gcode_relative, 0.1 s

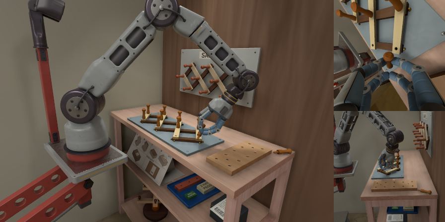R 644 -299 86, -31 44 -84, 55 -63 -54, 7, tips 18 -11 146, 18 11 146, -18 5 144, -18 -6 144. Base. Camera 18 -700 371, 69 67 -28, 70 -71 2

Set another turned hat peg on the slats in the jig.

G91 G1 X-5.1 Y13.2 Z2.9 A2.8 B-6.1 C3.5 S0.0
